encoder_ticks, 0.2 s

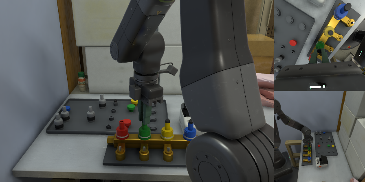R joints -13 25 112 1 40 91, 421 19 861, 5 2 -100, -98 -21 -5, 13. Torso joints 390. Base. Camera -186 249 1228, 87 -30 -39, -33 -94 -1
1899,2329,3324,2055,2505,3080,13,390,0,0,2048

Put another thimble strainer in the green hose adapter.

1899,2330,3324,2055,2505,3080,26,390,0,0,2048
